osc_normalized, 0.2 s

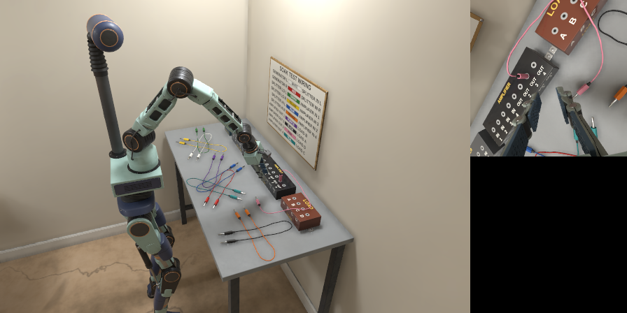R 575 -135 153, 41 9 -91, -55 -77 -32, 33. Base. Camera 41 -1360 1098, 25 80 -54, 95 -30 0

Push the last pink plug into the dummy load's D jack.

[-0.075, -0.156, -0.040, 0.233, 0.276, -0.258, 0.52, 0.000, 0.000, 0.000]
